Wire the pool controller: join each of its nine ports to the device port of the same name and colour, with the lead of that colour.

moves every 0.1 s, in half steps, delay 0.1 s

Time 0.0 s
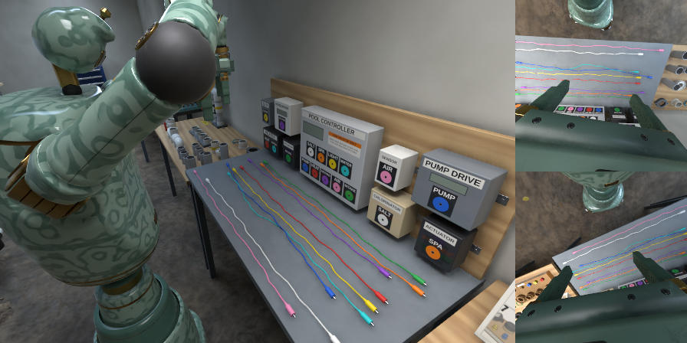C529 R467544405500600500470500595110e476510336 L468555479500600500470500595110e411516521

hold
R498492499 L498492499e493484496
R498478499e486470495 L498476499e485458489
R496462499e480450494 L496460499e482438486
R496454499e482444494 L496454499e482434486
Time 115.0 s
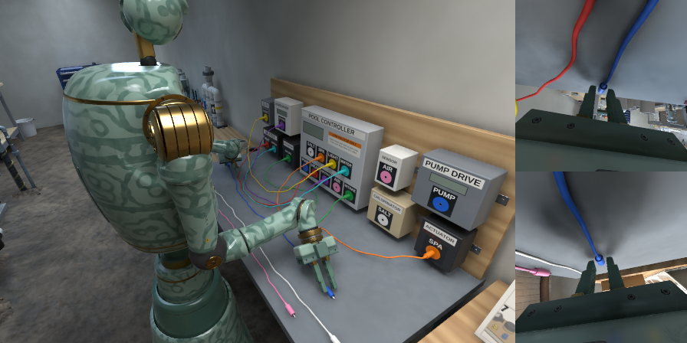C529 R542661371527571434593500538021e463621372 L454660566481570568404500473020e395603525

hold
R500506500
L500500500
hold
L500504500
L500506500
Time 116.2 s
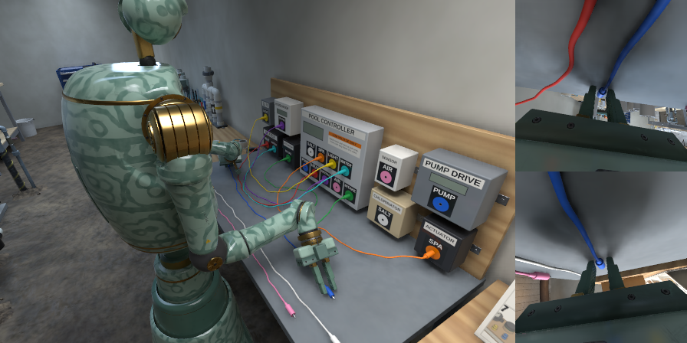C529 R542662371527570434593500538021e464621371 L454662566481570569404500473020e395603525

hold
hold
R498498500500498500500 L501494498
R496478507500488500500 L504474491500506500500e490490509
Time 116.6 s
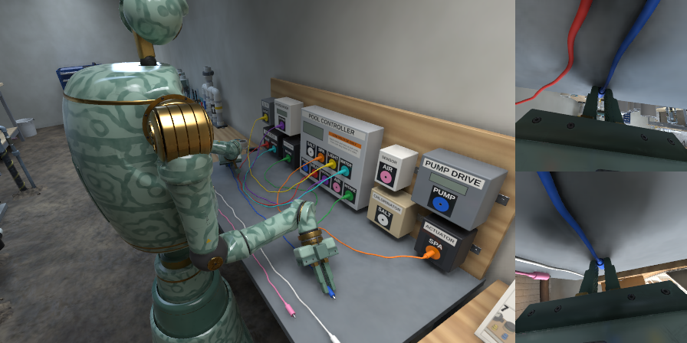C529 R542662371527570434593500538012e464622371 L454662567481571568404500473013e395602526

R495454514500478500500 L506450482500512500500e478484513
R499440515500472500500 L509434475500518500500e477482514
R507438513500468500500 L514428472500520500500e480484511
R521442509500466500500 L526420469500524500500e488486511
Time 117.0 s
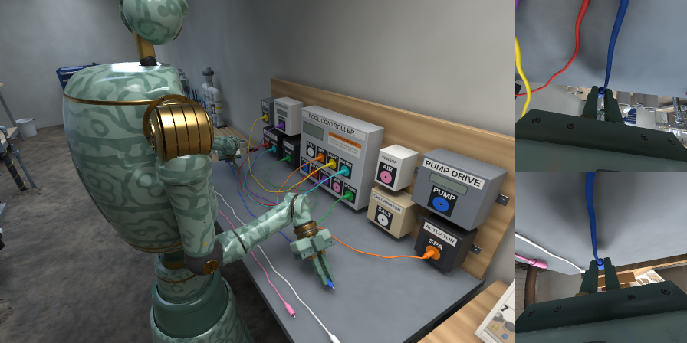C529 R541654374536570439586500550012e461622368 L455653564487571570402500481013e391600528

R531446503500466502500 L535412467498528500500e496488511
R541450499500466502500 L541410464499530502500e505492511
R547452497500466500500 L543410463500530502500e512494509
R547454497500466498500 L545412463500530500500e520498506
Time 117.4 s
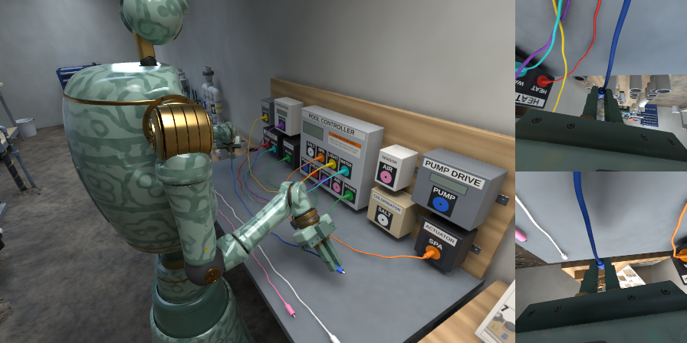C529 R547642375549571450571500570012e464621360 L462635556501571570400500501013e390597530

R547454497502466500500 L548412460500532500500e528502504
R545452498502466500500 L554422452500534500500e539510501
R547452497500466500500 L563434446500536500500e552516496
R544452496500466500500 L572454438500536500500e562518492
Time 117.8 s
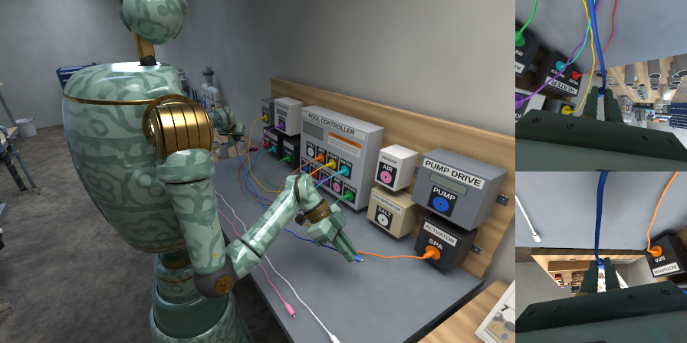C529 R557632375561571464551500586012e472619350 L471617548517571569403500524013e396597531

R545454498502466500500 L578474432500536500500e566514491
R545452498502466500500 L581494427500534500500e564508491
R545452498500466500500 L583508427498534499500
R543452498500466500500 L584516431498534499500
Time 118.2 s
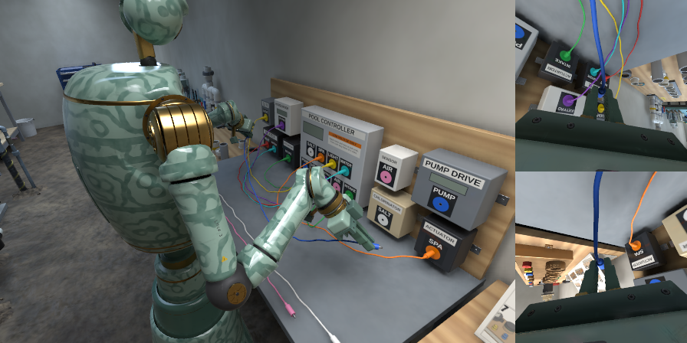C529 R566622374568571480529500596012e481614340 L487610534534570562412499548013e409601529

R543454500502466500500 L581522436498532500500
R543456500502466500500e541456449 L579530444500530500500
R546458502500464500500 L578538457500530498500
R550460505500464500500 L574546472500528498500
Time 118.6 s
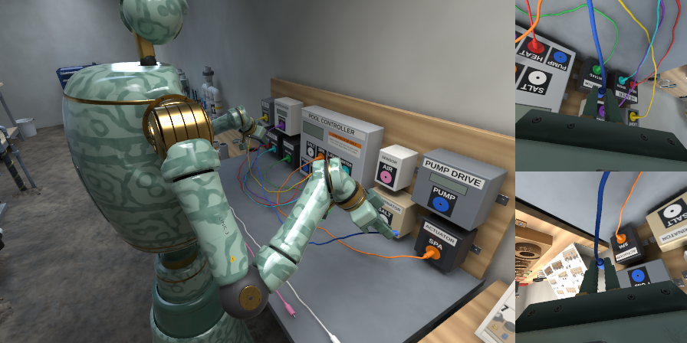C529 R575613374571571497504500600012e490606330 L505614520547571553426499567013e421601527

R556466509502466500500 L567554486498526499500
R559474515502466500500 L557558499498522499500e516480515
R564480518502466500500 L551558508498520499500
R567488521500468500500 L548558513500518500500
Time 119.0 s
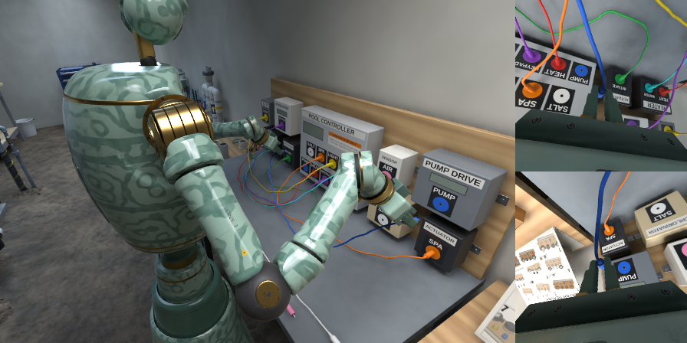C529 R587606376569571515478500598012e499597325 L519625516556571543439500579013e427597529

R568498525500472500500 L547558516500516500500
R564506528502474500500 L545558516500516500500
R557510525502478500500 L540554513498514500500
R535508516500486498500 L525534509498510499500
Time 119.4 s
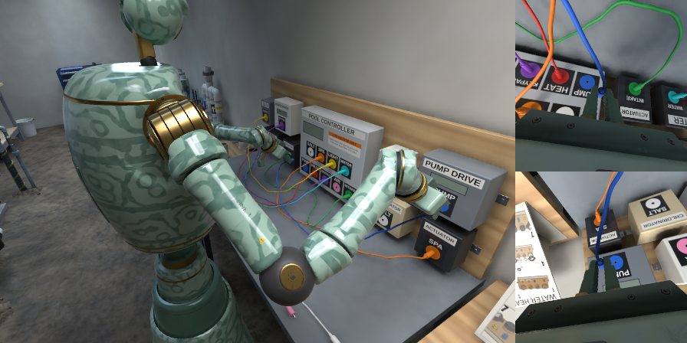C529 R601604381564571530458500591012e509592328 L530637518561571536450499586013e431596529

R512504507
R499502502500500500500
L497500503
hold
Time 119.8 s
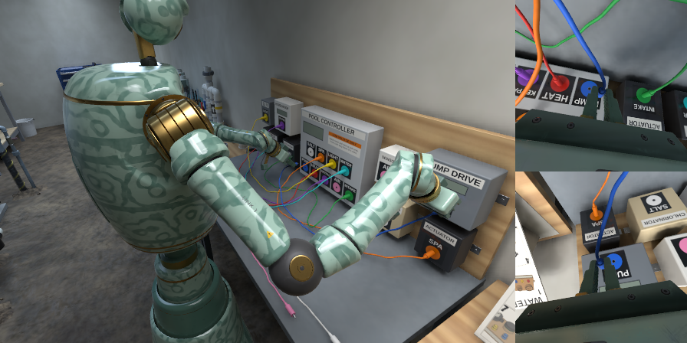C529 R606605383563570534453500588012e512591331 L533641519563571533454500589013e432595529

hold
R499506515 L510508491
R501512529 L521516483
R504516534 L528520481
